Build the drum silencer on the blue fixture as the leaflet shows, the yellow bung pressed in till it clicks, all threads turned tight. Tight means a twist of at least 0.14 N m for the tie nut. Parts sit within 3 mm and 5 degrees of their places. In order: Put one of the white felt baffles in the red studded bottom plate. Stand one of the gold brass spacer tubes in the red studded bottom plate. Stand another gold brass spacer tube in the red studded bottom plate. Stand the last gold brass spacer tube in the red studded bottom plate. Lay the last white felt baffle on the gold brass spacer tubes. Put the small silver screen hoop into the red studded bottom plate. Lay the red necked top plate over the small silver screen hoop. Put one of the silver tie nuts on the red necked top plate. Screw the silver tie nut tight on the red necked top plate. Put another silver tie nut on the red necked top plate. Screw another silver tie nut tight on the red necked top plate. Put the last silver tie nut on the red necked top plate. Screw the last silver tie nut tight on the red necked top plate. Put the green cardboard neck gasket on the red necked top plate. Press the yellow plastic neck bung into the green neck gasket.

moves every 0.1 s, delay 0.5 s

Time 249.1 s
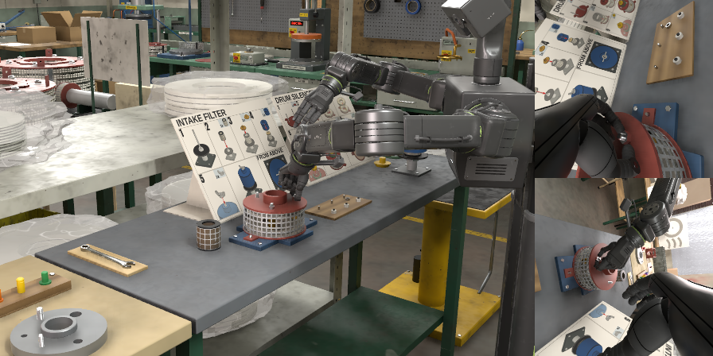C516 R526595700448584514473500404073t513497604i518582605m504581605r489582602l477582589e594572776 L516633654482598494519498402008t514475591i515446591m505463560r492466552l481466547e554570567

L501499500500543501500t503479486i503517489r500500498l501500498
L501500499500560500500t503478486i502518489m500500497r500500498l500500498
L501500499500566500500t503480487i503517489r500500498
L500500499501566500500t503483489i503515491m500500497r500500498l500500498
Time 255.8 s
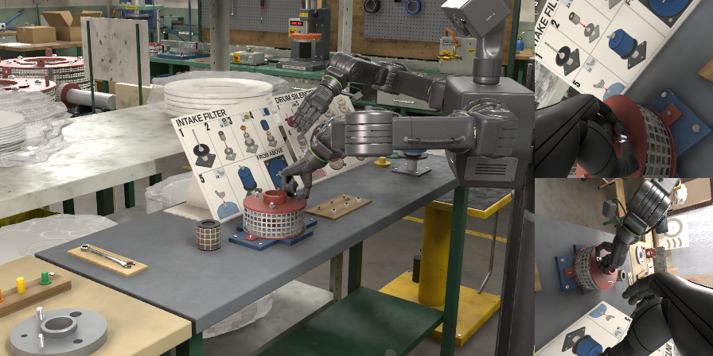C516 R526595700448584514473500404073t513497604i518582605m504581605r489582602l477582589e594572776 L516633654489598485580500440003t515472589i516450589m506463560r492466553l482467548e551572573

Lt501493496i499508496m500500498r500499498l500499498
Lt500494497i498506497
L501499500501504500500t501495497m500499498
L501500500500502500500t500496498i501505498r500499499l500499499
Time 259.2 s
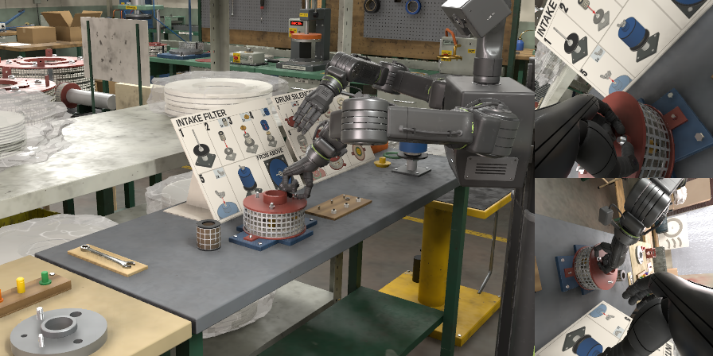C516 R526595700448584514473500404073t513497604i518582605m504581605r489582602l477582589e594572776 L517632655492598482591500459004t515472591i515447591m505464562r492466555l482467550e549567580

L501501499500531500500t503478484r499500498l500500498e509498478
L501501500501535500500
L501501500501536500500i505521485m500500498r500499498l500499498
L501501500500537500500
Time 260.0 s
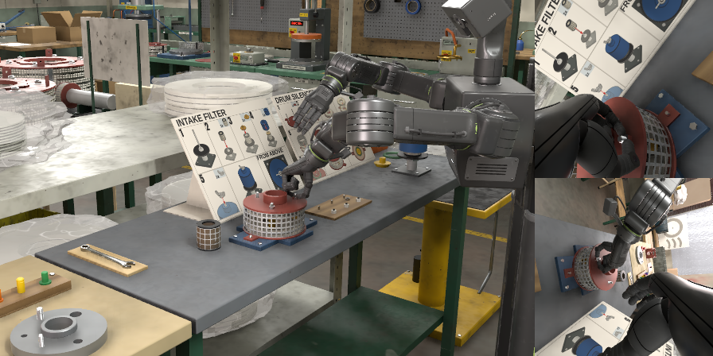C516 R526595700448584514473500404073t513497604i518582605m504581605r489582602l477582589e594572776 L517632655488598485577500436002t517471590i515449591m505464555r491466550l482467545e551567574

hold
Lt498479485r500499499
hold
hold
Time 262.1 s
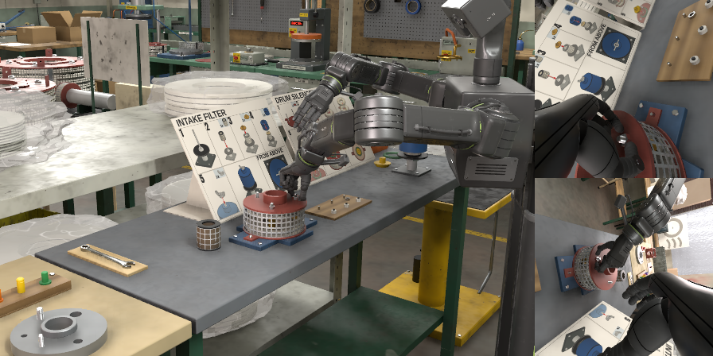C516 R526595700448584514473500404073t513497604i518582605m504581605r489582602l477582589e594572776 L517633655483598493537500407010t519475590i514443591m505463553r492464547l482465543e554565569

Ll500499503
Lt499499500i500501500m500500502r500500503l500500503
Lt499497499i500504499m500500501r500500502l500500501
L502500499500494500500t500494498i501506498m500500497r500499499l500500499
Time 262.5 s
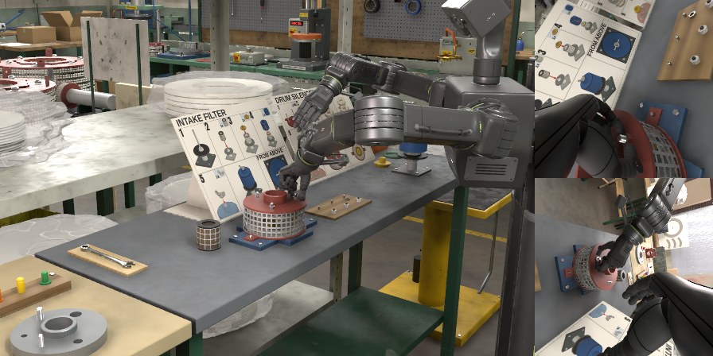C516 R526595700448584514473500404073t513497604i518582605m504581605r489582602l477582589e594572776 L516632655483598493537500407010t516476590i514444591m505463558r492466550l482467545e554564569

L502500499500480500500t500501501i500500501m500500501r500500501l500500501
L502500499499465500500
L501499500500453501500t499503502i499497501m500500502
L500499500500454501500t500497501i500499501e489504522
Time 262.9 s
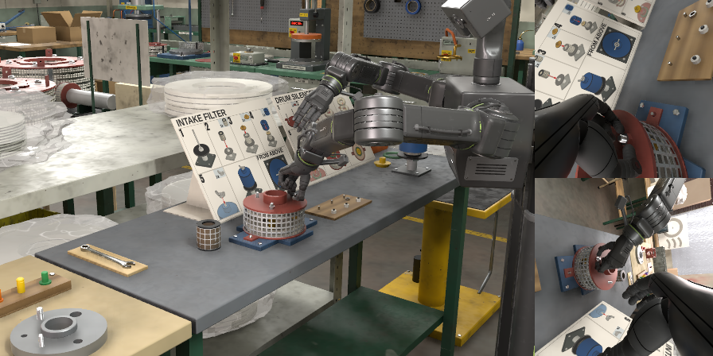C516 R526595700448584514473500404073t513497604i518582605m504581605r489582602l477582589e594572776 L516633655483598493537500407009t515476590i514445591m505463561r492466553l482467549e554565569

L500499500501466502500t500495500
hold
L500500500500492501500t500497500
Lt501495496i501507497m500500499l500500499
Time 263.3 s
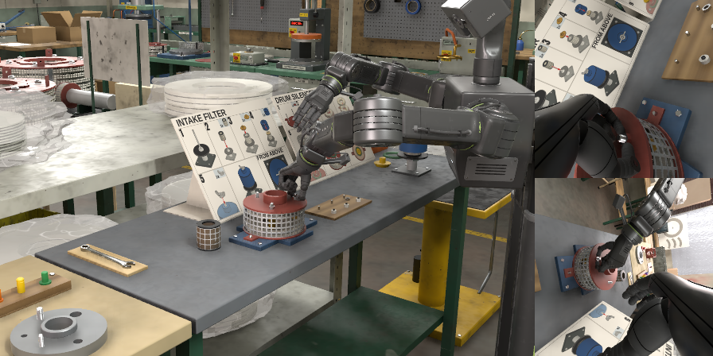C516 R526595700448584514473500404073t513497604i518582605m504581605r489582602l477582589e594572776 L517633654485598490551499414007t515475590i515447591m505464562r492466555l482467550e553565570

Lt502486491i503515492m500500498r500500498l500500498
Lt503478485i504521486m500500497l501500498
L501499500t503478485m500500497r500500497l501500498
L501499500500503500500t503477485i504520486m500500497l501500498
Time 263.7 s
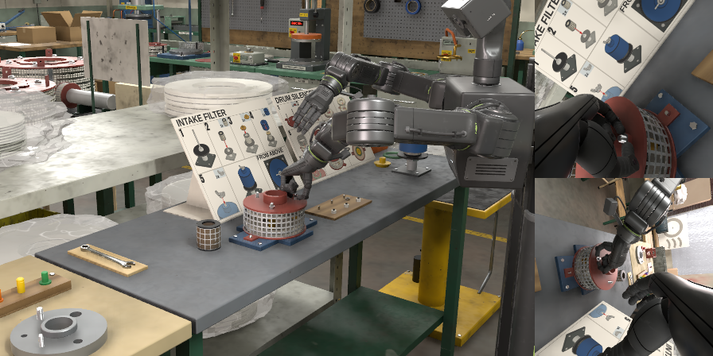C516 R526595700448584514473500404073t513497604i518582605m504581605r489582602l477582589e594572776 L517632654489598485580500440005t515472591i515446591m505464562r492466555l482467550e551567575

L501500500500512500500t503477484i504521485m500500497r500500498
L501500500500520500500r500500498l500500498
L502500500500527500500i505521484m500500497r500500498
L502500501500530500500
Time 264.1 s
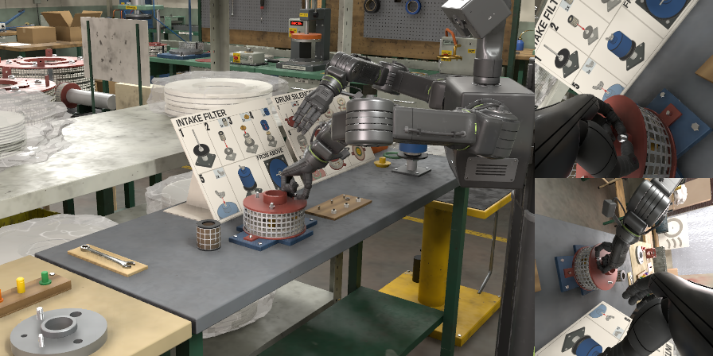C516 R526595700448584514473500404073t513497604i518582605m504581605r489582602l477582589e594572776 L517633654489598485582500442002t515471590i516449591m505464560r492466554l482467548e550566575

L502500501500531500500m500500498r500500498l500500498e506495489
L502500501500528501500
hold
L502500501501511501500m500499499r499499499l500499499
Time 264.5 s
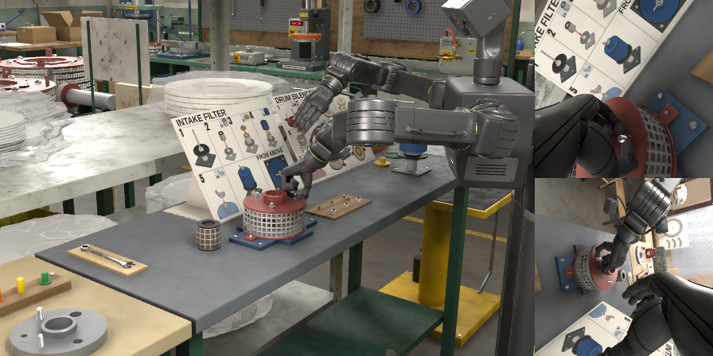C516 R526595700448584514473500404073t513497604i518582605m504581605r489582602l477582589e594572776 L517632654488598485578500438002t515471590i515449591m505464557r492466552l483467547e551566574

hold
hold
hold
Li506522482r500499499l500499500
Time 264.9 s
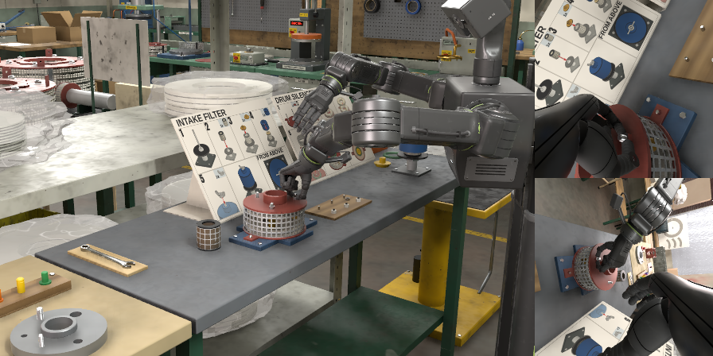C516 R525595700448584514473500404073t513497604i518582605m504581605r489582602l477582589e594572776 L516632654484598490553500415002t516470590i515449592m505464554r492466549l482467544e553565570

Lt500485491i503515490
Lt500497499i501503499r500501500l500501500
L502501501499495499500t500501500i500499500r500501501l500501500
L501501500499481499500t500502500i499498500
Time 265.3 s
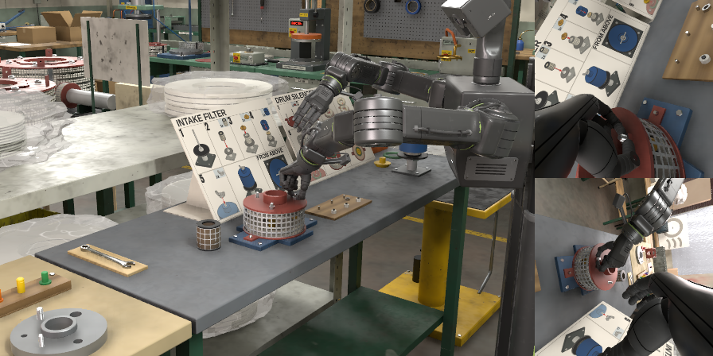C516 R526595700448584514473500404073t513497604i518582605m504581605r489582602l477582589e594572776 L516632654483598492545501411002t517470590i515449592m505463553r491466548l482466543e554565569

L500500500500472500500t499492496i501508496m500501509r500500507l501501506
L500500499500475501500t500482491i503517491m500501506r500500505l501501505
Lt502476484i505522484m500500502r500499501l501500501
Lt503475482i505522483m500500497r500500498
L500500500500501500500r500500498e500496501
L500500500500511500500m500500497r500500498l500500498
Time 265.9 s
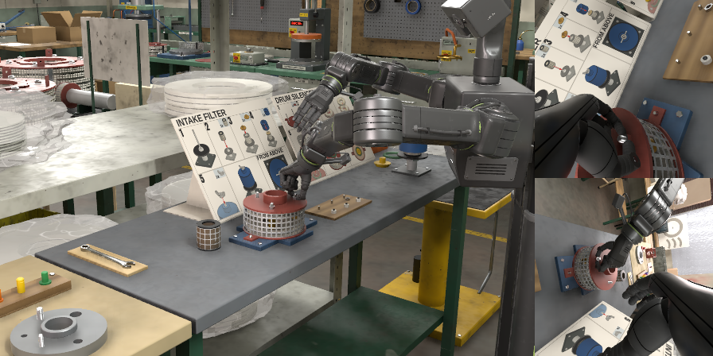C516 R526595700448584514473500404073t513497604i518582605m504581605r489582602l477582589e595572776 L517632655484598491550500413004t517472591i515448592m505463553r492466548l481466543e553565569

L501500500500520500500r500500498
L501500500500527500500m500500498r500500498
L502500500500530500500
L502500500500531500500m500499499r500499498l500499499
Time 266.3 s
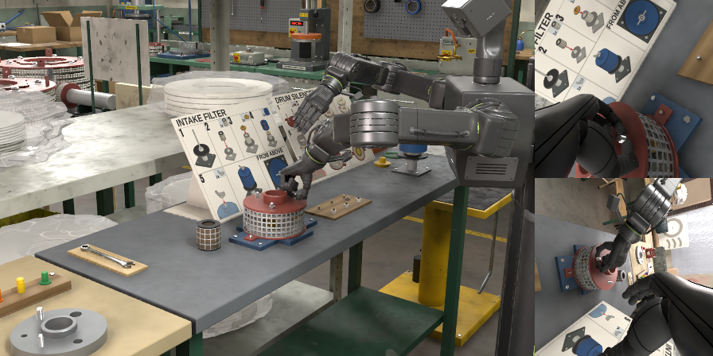C516 R526595700448584514473500404073t513497604i518582605m504581605r489582602l477582589e595572776 L517632654485598487567500425002t516470591i516449592m505463557r492466551l482467546e552567571

L502500501501528500500
L502500501501520501500
hold
hold
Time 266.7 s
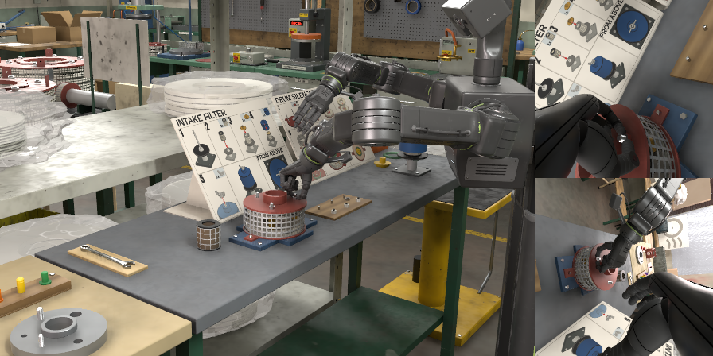C516 R526595700448584514473500404073t513497604i518582605m504581605r489582602l477582589e594572776 L517632654484598489555500416001t517470591i515449592m505464554r492466549l482467544e553565570

hold
L502501501500501500500
Lt499476483i506524481m500499499r500499499l500499499
hold
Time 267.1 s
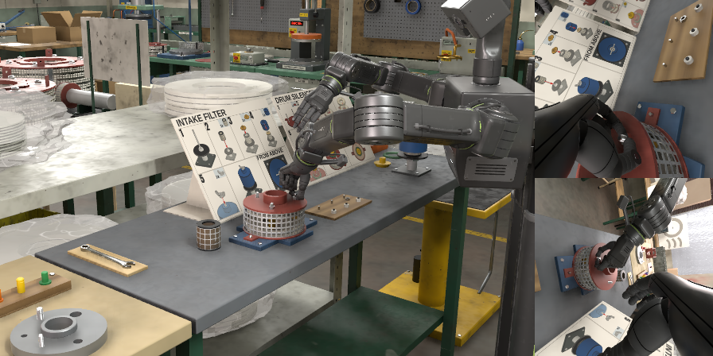C516 R525595700448584514473500404073t513497604i518582605m504581605r489582602l477582589e594572776 L516632654482598494529500404002t519470591i515449593m505463553r492465548l482466543e554564569

Lt499485491i504516490
Lt500497499i501503499m500501501r500501501l500501501
Lt500501500i500499500
Lt500502500i500498500
Li499497500
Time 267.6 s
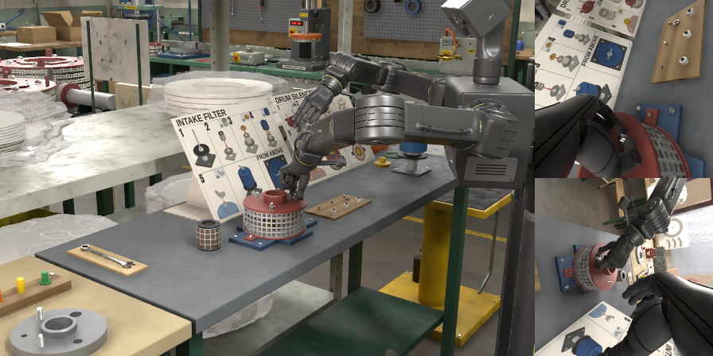C516 R526595700448584514473500404073t513497604i518582605m504581605r489582602l477582589e594572776 L516632655481598495525500403002t519470591i515449593m505462553r492464547l482465543e554564568

Lt500503500i499497501
Lt499506500i499494500m500500502r500500502l500500501
Lt497505500m500500505l501502502
L501500500t496503500i499495500m500501506r500501505l501501504
Lm500500505r500500503
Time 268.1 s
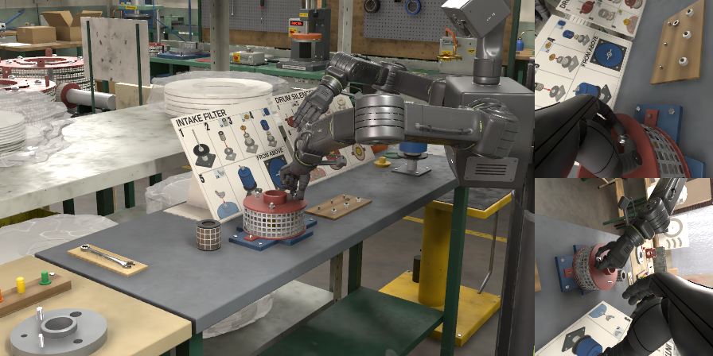C516 R526595700448584514473500404073t513497604i518582605m504581605r489582602l477582589e595572776 L517632655481598495525500403004t519472591i515448592m505463554r492465548l481466543e554564569

Lm500500504r500500502l500500502
L500498499t499500500i500499500r500500502l500500501
L499498499l500500501
Li500501500l500500501
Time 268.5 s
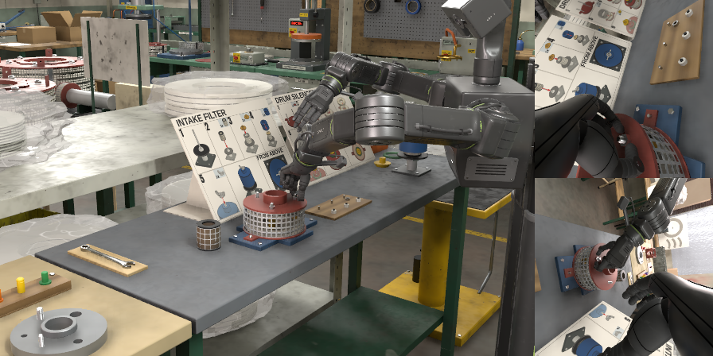C516 R526595700448584514473500404073t513497604i518582605m504581605r489582602l477582589e594572776 L517632655481598495525500403011t517477591i514443591m505463557r492465550l482467545e554564569

L500498499i500502500r500500502l500500501
Li500502500l500500502
Li500502500
hold
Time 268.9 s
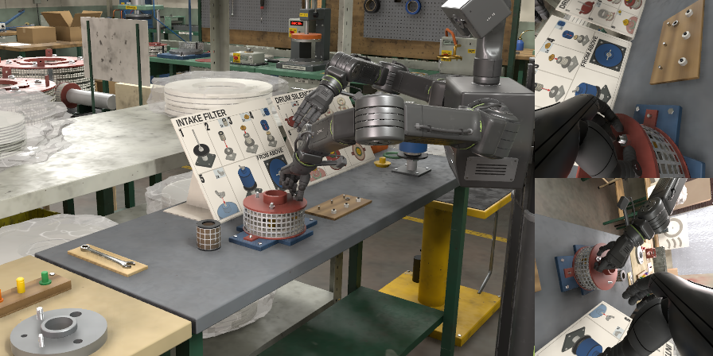C516 R526595700448584514473500404073t513497604i518582605m504581605r489582602l477582589e594572776 L517632655481598495525500403012t515477591i514442591m505463562r492466553l482467548e554564569

hold
L501490500e501492501
L503480500500501500500t500501500i500499500
L511471504500503500500
L523469508500506500500t500501500
L541476514500512500500i500499500
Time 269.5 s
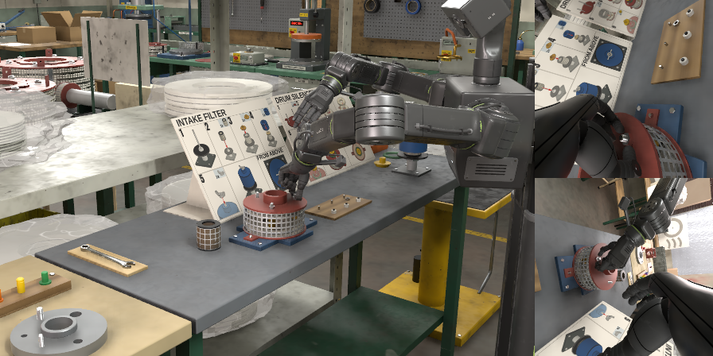C516 R526595700448584514473500404073t513497604i518582605m504581605r489582602l477582589e594572776 L516632655481598495525500403011t515477591i514444592m505463562r492466556l482467550e554564568

L557486520500518500500e501490504
L567497526500522500500e497492510
L569505531500525500500
L563511538500527500500
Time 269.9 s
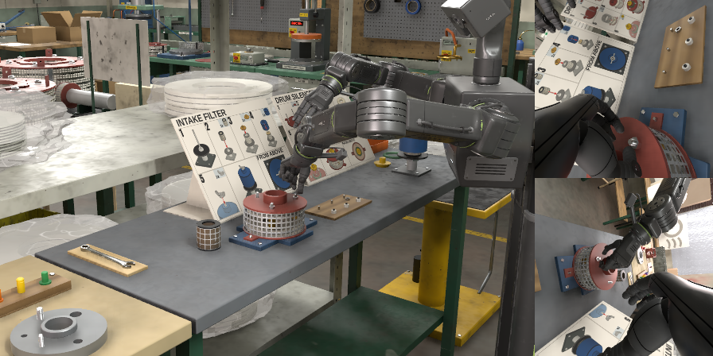C516 R526595700448584514473500404073t513497604i518582605m504581605r489582602l477582589e594572776 L517628655481598496524500403012t514478591i514443592m505463562r492466556l482467550e555561568

L553516545500527500500
L541521555500527500500
L532525563500526500500e475520566
L523526570501525500500e478525572
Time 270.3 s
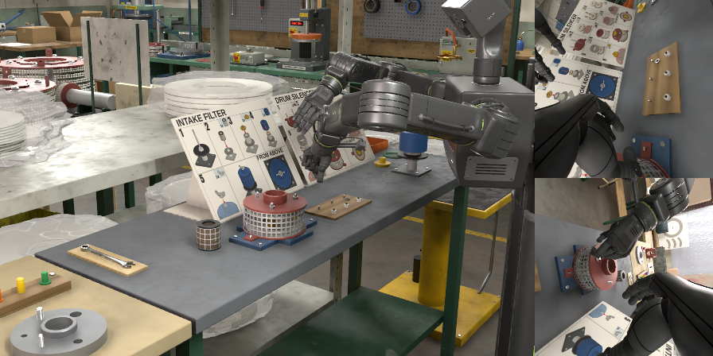C516 R526595700448584514473500404073t513497604i518582605m504581605r489582602l477582589e594572776 L533622661480598499506500400013t514478591i514443592m505463562r492466556l482467550e556557568

L518527573501523500500e483531575
L514526573502520500500e489536572
L512524569502518500500e495537568
L511520559502514500500
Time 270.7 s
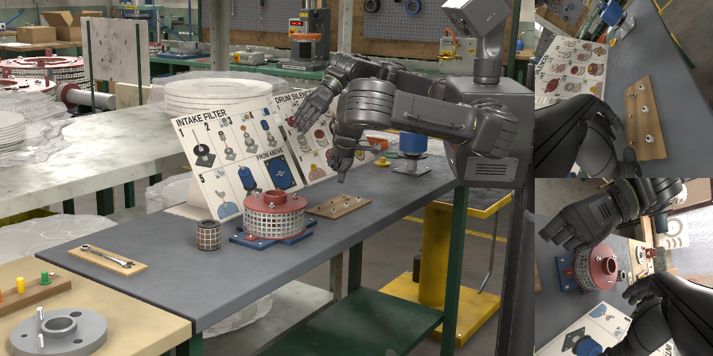C516 R526595700448584515473500404073t513497604i518582605m504581605r489582602l477582589e594572776 L548627675480598504478499402013t514478591i514443592m505463562r492466556l482467550e551558579

L509516546502511501500
L506510529
L503505516501504501500
L502502506
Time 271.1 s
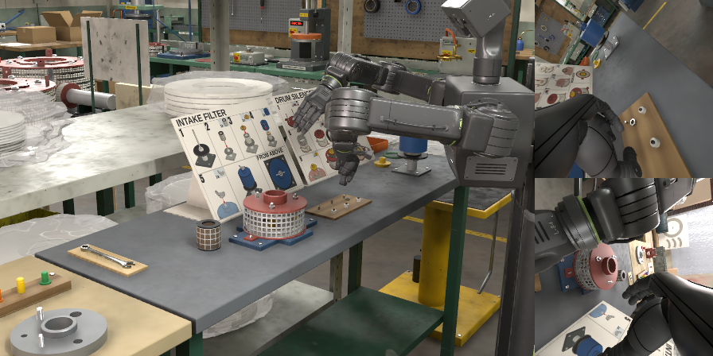C516 R526595700448584514473500404073t513497604i518582605m504581605r489582602l477582589e594572776 L554635697482598508456499410013t514478591i514443592m505463562r492466556l482467550e545566601

hold
hold
hold
L500510499
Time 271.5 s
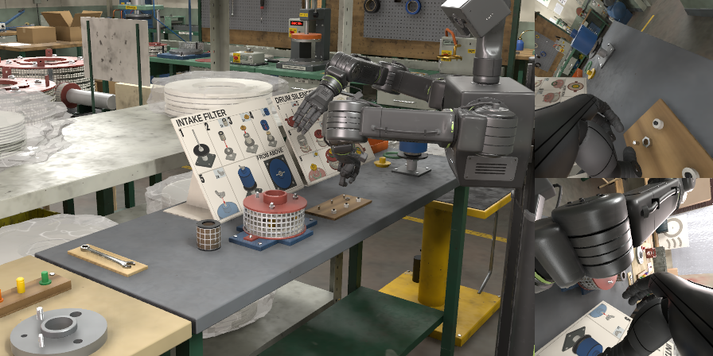C516 R526595700448584514473500404073t513497604i518582605m504581605r489582602l477582589e594572776 L556640711483598511446500416013t514478591i514443592m505463562r492466556l482467550e545575617

L500520498
L500526498
L501525498
L501521499
L501517499
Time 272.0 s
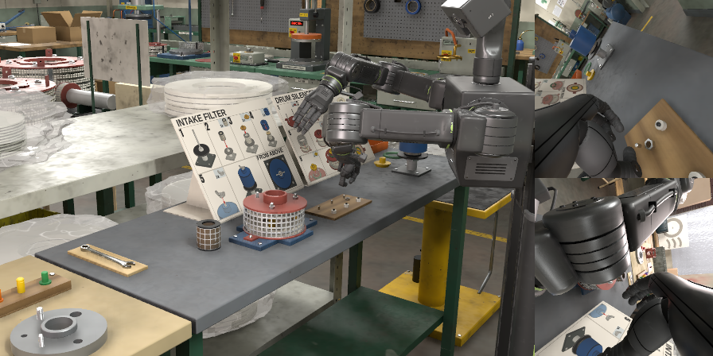C516 R526595700448584514473500404073t513497604i518582605m504581605r489582602l477582589e594572776 L556640712483598511445500417013t514478591i514443592m505463562r492466556l482467550e545576618

L501512499
hold
hold
hold
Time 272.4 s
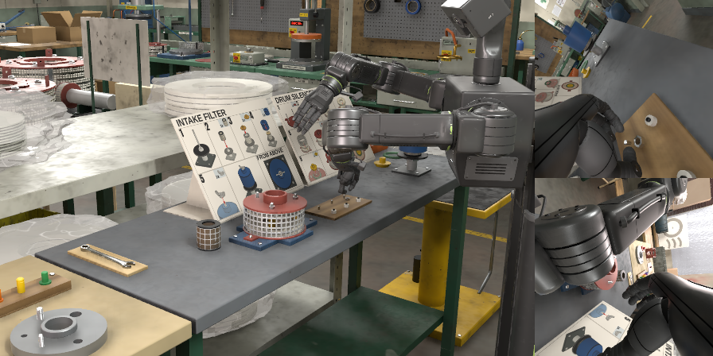C516 R526595700448584514473500404073t513497604i518582605m504581605r489582602l477582589e594572776 L556647712483598511445500417013t514478591i514443592m505463562r492466556l482467550e545580619

Lt500497500i500503500
Lt500495500i500505500
hold
Li501505500
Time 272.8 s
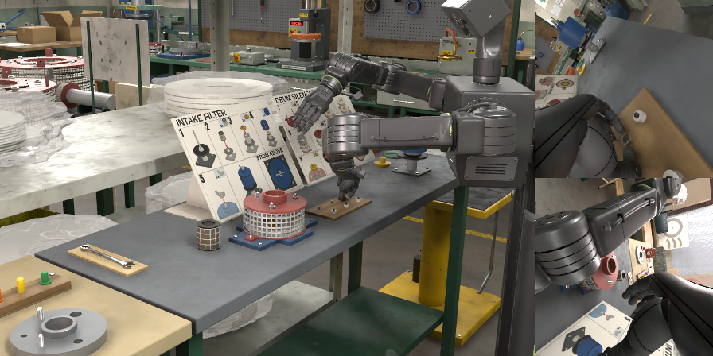C516 R526595700448584514473500404073t513497604i518582605m504581605r489582602l477582589e594572776 L556651712483598511445500417013t514478591i514443592m505463562r492466556l482467550e545583619

Li501505501
Lt500499500
Lt500502500i499500500
Lt500499498i500502498m500500499r500500499l501500499
Lt500497498i500503498m500500497r500500497l501500498
